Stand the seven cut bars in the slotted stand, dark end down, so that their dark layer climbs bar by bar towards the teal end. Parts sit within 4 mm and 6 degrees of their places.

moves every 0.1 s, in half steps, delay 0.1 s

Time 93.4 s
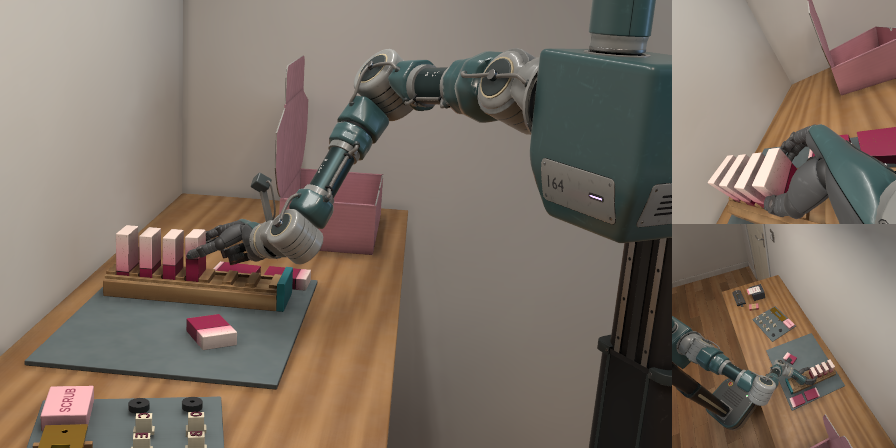C516 R450624632408538509511502599052t515506625i523573625m506573625r490543556l478542551e531548640

hold
hold
hold
R502498498t502523498
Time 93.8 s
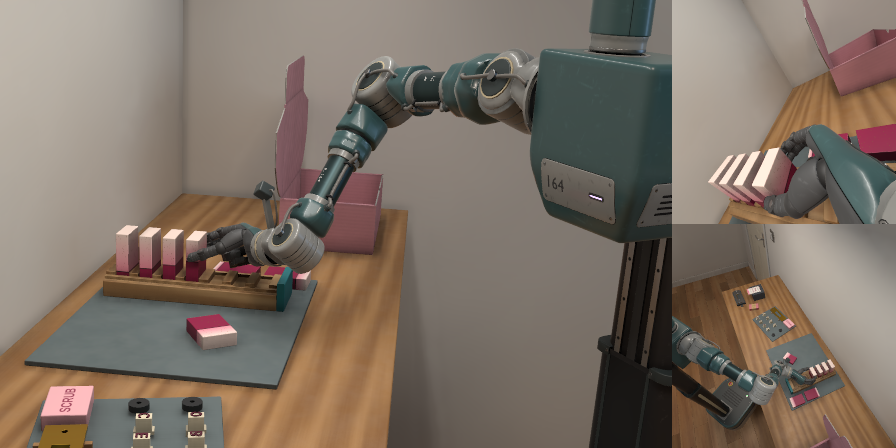C516 R451625632407536511512499599052t515506625i523573625m506573625r490543556l478542551e530551640

hold
R502500496
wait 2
Rt501517499i500491498m500492498
Rt500506500i500497499m500497499
Rt500499500i500501500m500501500
Rt500499500i499501500m500501500
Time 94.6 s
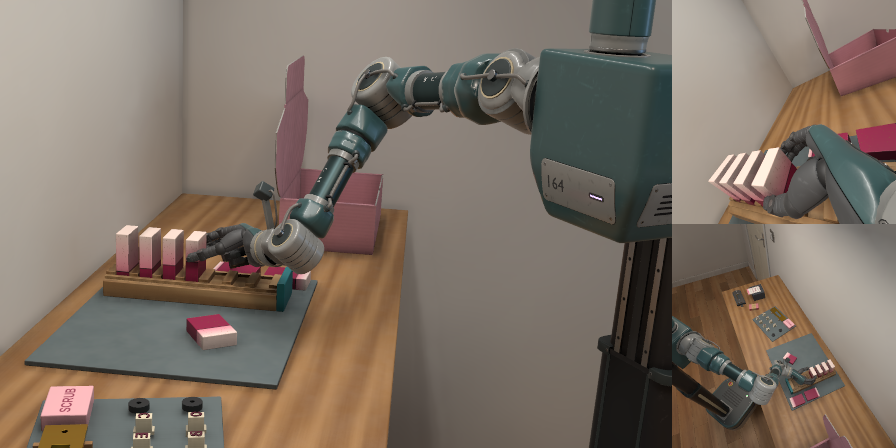C516 R451625631407536511512499599053t515505625i524573625m507573625r490543556l478542551e530551640

Rt500498500i499502500m500502500
Rt500498500i500502500m500502500
Rt500498500i500502500m500502500
Rt500499500
R504496500t500499500i500508500m500508500r500499502l500500502
R512484500496500502500t500497500i500513500m500513500r500498506l501498505
R520472500488502506500t500498500r500498504l500498503
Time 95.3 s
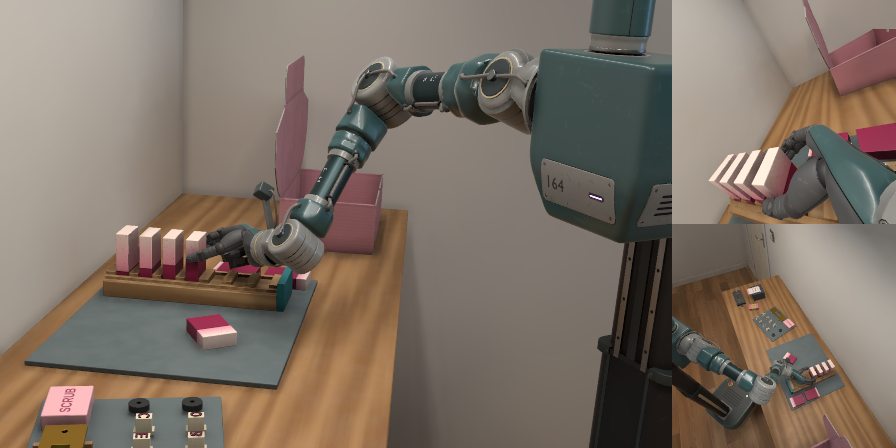C516 R451625631407536511512500599063t515502625i523580625m507580625r490542557l478542552e530551640

R524470498476506512500t500501500r500497504l501498505
R522474494466510518500t500503500r500498504l500500503
R520478488458514522500t500504500
R518484484450516524500l500500502
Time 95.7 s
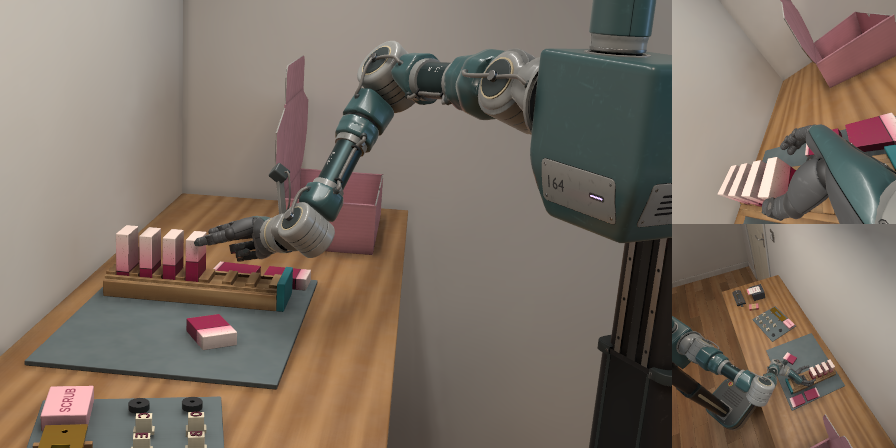C516 R455619631405528510516521597072t515502625i523589625m507589625r490539563l478540557e532544642

R516486480446518526500r500501502
R514488478444522526500
R514492474444524526500l501500501
R514494470444526526500
